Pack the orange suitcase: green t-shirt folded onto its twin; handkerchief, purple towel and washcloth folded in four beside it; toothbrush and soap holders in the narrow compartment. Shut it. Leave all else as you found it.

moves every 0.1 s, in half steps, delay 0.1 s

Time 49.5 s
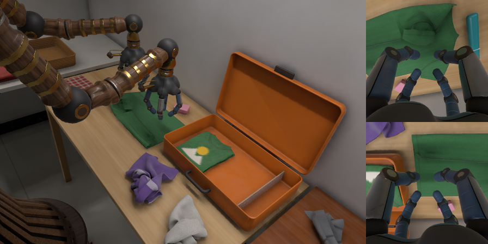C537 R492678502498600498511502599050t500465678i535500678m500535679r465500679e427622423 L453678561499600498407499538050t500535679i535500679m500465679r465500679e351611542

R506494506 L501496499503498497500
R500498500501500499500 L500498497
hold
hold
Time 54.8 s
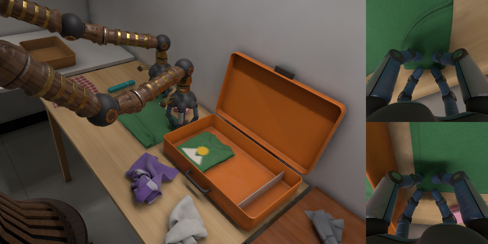C537 R515705515505600493511506599036t500473679i528500678m500528679r473500679e443637440 L485705582500600500420500560036t500528679i528500679m500473679r473500679e390610545

hold
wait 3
L496494496
hold
hold
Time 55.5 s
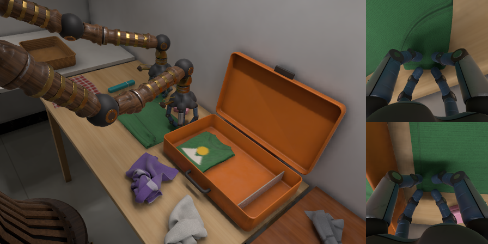C537 R515705515505600493511506599036t500473679i528500678m500528679r473500679e443637440 L485705582500600500420500560036t500528679i528500679m500473679r473500679e389610545

L497498497
hold
L497498497
R499500499 L497502497
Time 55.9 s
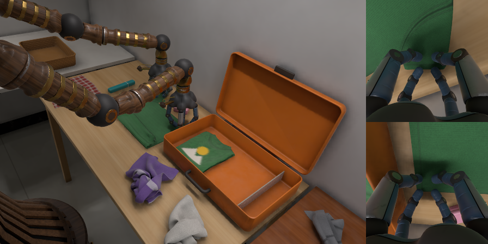C537 R515705515505600493511506599036t500473679i528500678m500528679r473500679e443637440 L485705582500600500420500560036t500528679i528500679m500473679r473500679e389610545

R499502499 L497506497
R499502499 L494506497
R499502499 L494506497
hold
